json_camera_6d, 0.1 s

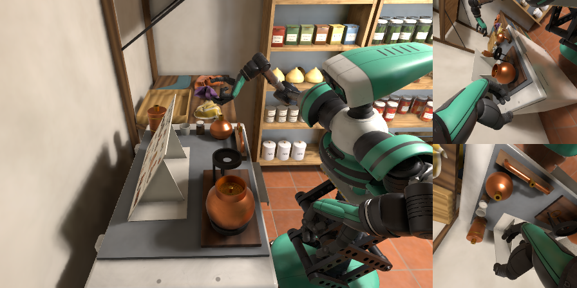R -11 -227 1143, -100 1 10, 3 96 29, 56, tips 15 12 124, 24 82 125, 6 83 125, -10 40 66, -22 39 60. L 201 201 548, -40 82 40, 29 53 -80, 22, tips 15 -28 124, 24 -65 125, 7 -65 125, -10 -40 66, -21 -39 60. Base. Camera 1564, 0 -83 -55
{"right": {"position": [-0.011, -0.227, 1.143], "rotation": [0.090, -0.293, 0.952, 0.033, 0.956, 0.291], "gripper": 0.056, "thumb": [0.015, 0.012, 0.124], "index": [0.024, 0.082, 0.125], "middle": [0.006, 0.083, 0.125], "ring": [-0.010, 0.040, 0.066], "little": [-0.022, 0.039, 0.060]}, "left": {"position": [0.201, 0.201, 0.548], "rotation": [0.869, 0.206, 0.450, 0.286, 0.532, -0.797], "gripper": 0.022, "thumb": [0.015, -0.028, 0.124], "index": [0.024, -0.065, 0.125], "middle": [0.007, -0.065, 0.125], "ring": [-0.010, -0.040, 0.066], "little": [-0.021, -0.039, 0.060]}, "base": [0.000, 0.000, 0.000]}

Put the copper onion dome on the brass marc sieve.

{"right": {"position": [-0.009, -0.224, 1.151], "rotation": [0.201, -0.177, 0.964, 0.059, 0.984, 0.168], "gripper": 0.056, "thumb": [0.015, 0.011, 0.124], "index": [0.024, 0.082, 0.125], "middle": [0.006, 0.082, 0.126], "ring": [-0.010, 0.040, 0.067], "little": [-0.021, 0.039, 0.060]}, "left": {"position": [0.201, 0.201, 0.548], "rotation": [0.869, 0.206, 0.450, 0.286, 0.532, -0.797], "gripper": 0.021, "thumb": [0.015, -0.028, 0.124], "index": [0.024, -0.065, 0.125], "middle": [0.007, -0.065, 0.125], "ring": [-0.010, -0.040, 0.065], "little": [-0.021, -0.039, 0.059]}, "base": [0.000, 0.000, 0.000]}
